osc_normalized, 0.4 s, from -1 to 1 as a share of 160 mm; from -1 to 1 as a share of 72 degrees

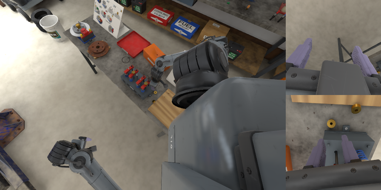R 110 -501 117, 0 0 -100, 45 89 0, 38. L 463 -7 302, 0 0 -100, 0 -100 0, 94. Base. Head -85 68. Camera 165 -57 1020, 3 -37 -93, -100 -9 0

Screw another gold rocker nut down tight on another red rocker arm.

[-0.077, 0.046, -0.425, 0.003, 0.005, 0.029, 0.20, 0.000, 0.000, 0.000, 0.000, 0.000, 0.000, -1.00, 0.000, 0.000, 0.000, 0.000, 0.000]
